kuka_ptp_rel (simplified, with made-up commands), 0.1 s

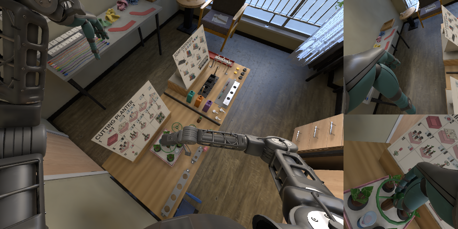R joints 35 41 -76 114 48 -47 -9, 345 -8 164, 2 1 -100, 22 98 2, 15, tips 16 30 124, 23 58 126, 6 61 125, -10 43 56. L joints 79 26 -43 77 50 -94 22, 680 185 600, 0 0 -100, -98 18 0, 96, tips 15 12 123, 21 -106 124, 4 -106 125, -13 -107 122. Torso joints 553. Base. Head -10 66. Camera 219 -10 894, 40 -7 -91, -17 -99 0

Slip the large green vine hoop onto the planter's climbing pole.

R: PTP_REL {A1 -0.11, A2 -0.09, A3 -0.08, A4 -0.27, A5 -0.07, A6 0.21, A7 -0.12}
R: GRIP(0.1)
